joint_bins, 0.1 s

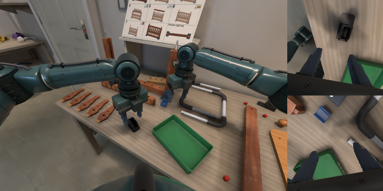R joints 86 33 -81 85 88 -98 29, 516 -159 108, -3 1 -100, 38 -92 -2, 72. L joints 90 24 -85 108 92 -95 -59, 390 43 115, -1 0 -100, 60 -80 -1, 53. Torso joints 261. Base. Head 0 40. Camera 114 0 459, 77 0 -64, 0 -100 0

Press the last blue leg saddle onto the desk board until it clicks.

128 124 128 123 127 127 142 151 128 128 128 128 128 128 128 123 128 128 128 128 128 128
